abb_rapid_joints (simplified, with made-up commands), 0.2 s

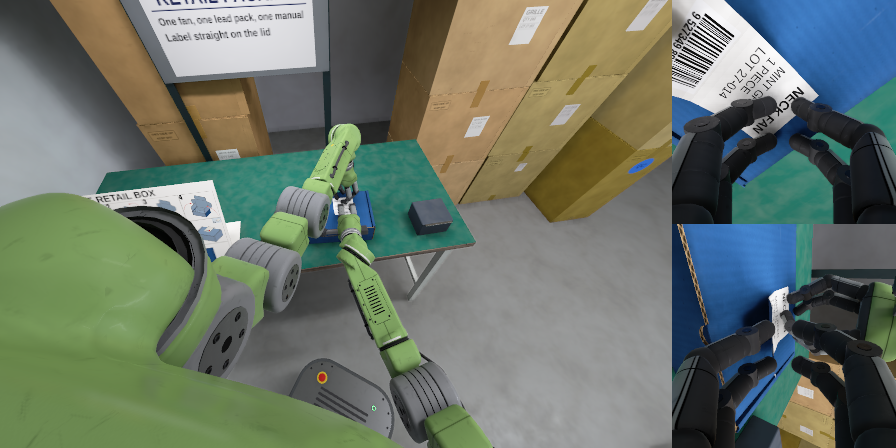R joints -47 -1 36 59 -16 -40 40, 570 231 132, 78 46 -44, 37 23 90, 13, tips 19 -15 146, 18 15 146, -18 14 146, -18 -15 146. L joints 8 43 22 27 36 -111 -76, 664 285 98, 1 0 -100, 25 97 1, 11, tips 18 13 145, 18 -14 145, -18 -14 145, -18 13 145. Torso joints 751. Base. Camera 95 32 788, 52 26 -81, 44 -90 0
T_ROB_R: MoveAbsJ [-46.7,-0.7,36.1,59.4,-16.1,-40.1,39.6], v10, fine, tool0;
T_ROB_R: g_MoveTo 13.4;
T_ROB_R: Set_thumb [18.7,-14.7,146.2];
T_ROB_R: Set_index [18.4,14.7,146.3];
T_ROB_R: Set_middle [-18.4,14.3,146.2];
T_ROB_R: Set_ring [-18.4,-14.9,146.4];
T_ROB_L: MoveAbsJ [8.5,42.7,22.1,27.3,36.2,-111.5,-76.5], v10, fine, tool0;
T_ROB_L: g_MoveTo 11.3;
T_ROB_L: Set_thumb [18.5,13.2,144.6];
T_ROB_L: Set_index [18.4,-14.1,145.0];
T_ROB_L: Set_middle [-18.4,-13.7,144.7];
T_ROB_L: Set_ring [-18.4,13.0,144.9];
Set_torso [750.9];
Set_base [0.0,0.0,0.0];

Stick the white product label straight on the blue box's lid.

T_ROB_R: MoveAbsJ [-46.8,-0.8,36.2,59.5,-16.0,-40.2,39.6], v20, fine, tool0;
T_ROB_R: g_MoveTo 13.7;
T_ROB_R: Set_thumb [18.8,-14.8,146.2];
T_ROB_R: Set_index [18.4,15.0,146.3];
T_ROB_R: Set_middle [-18.4,14.6,146.1];
T_ROB_R: Set_ring [-18.4,-14.9,146.9];
T_ROB_L: MoveAbsJ [8.5,42.3,22.6,27.4,36.3,-111.7,-76.4], v10, fine, tool0;
T_ROB_L: g_MoveTo 18.3;
T_ROB_L: Set_thumb [18.5,17.0,146.4];
T_ROB_L: Set_index [18.4,-17.3,146.8];
T_ROB_L: Set_middle [-18.4,-16.9,146.4];
T_ROB_L: Set_ring [-18.4,16.1,146.0];
Set_base [0.2,-0.1,0.0];
